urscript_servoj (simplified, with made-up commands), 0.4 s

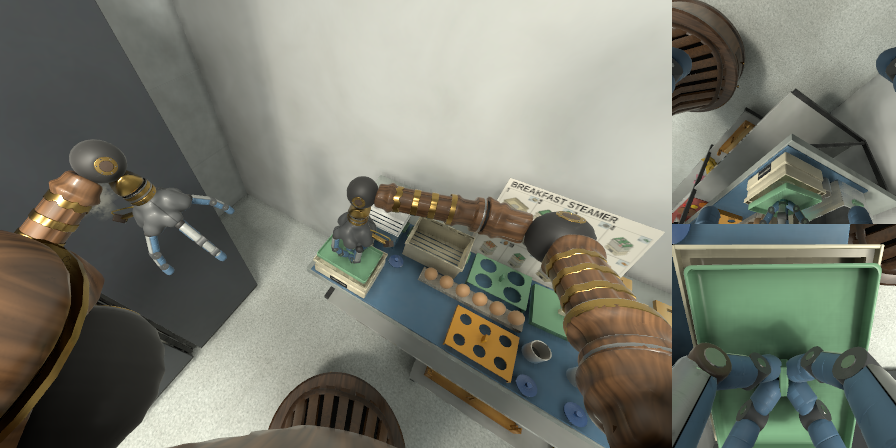R joints 21 69 -99 102 70 -83 -31, 562 71 936, -4 6 -100, -42 91 7, 11, tips 0 -16 176, 14 1 176, 1 15 176, -15 -1 176. L joints -74 -62 98 130 84 -103 -93, 419 478 1094, 9 -26 -96, 44 88 -20, 195, tips 0 110 179, 110 0 179, 0 -110 179, -110 0 179. Torso joints 449. Base. Camera 109 20 1686, 59 13 -79, 22 -98 0
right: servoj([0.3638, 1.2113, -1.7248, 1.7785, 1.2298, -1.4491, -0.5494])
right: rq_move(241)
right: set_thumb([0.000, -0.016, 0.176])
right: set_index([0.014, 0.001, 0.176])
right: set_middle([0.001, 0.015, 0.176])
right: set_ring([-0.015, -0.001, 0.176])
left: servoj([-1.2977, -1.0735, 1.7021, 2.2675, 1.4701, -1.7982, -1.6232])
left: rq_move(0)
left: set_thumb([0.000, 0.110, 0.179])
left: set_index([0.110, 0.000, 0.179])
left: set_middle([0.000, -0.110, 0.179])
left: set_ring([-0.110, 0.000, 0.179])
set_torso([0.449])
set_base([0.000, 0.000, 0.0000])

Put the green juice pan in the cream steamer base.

right: servoj([0.3802, 1.2048, -1.7369, 1.7738, 1.2161, -1.4410, -0.5644])
right: rq_move(255)
right: set_thumb([0.001, -0.006, 0.170])
right: set_index([0.003, -0.009, 0.169])
right: set_middle([-0.006, 0.004, 0.169])
right: set_ring([-0.003, 0.007, 0.168])
set_base([0.000, 0.000, -0.0004])
